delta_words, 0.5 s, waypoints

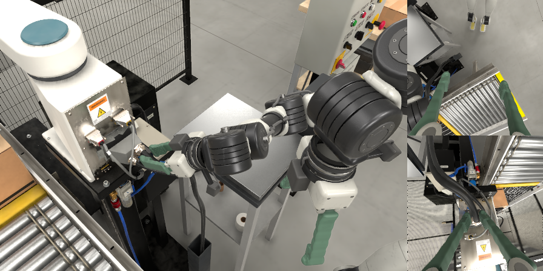R -122 638 484, -70 59 41, -50 0 -87, 21. L 168 514 259, 0 100 0, 9 0 -100, 124. Camera 1887, 0 76 65, 100 -1 0

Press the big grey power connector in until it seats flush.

R left 17 down 4 away 14 tipaway 0 L right 0
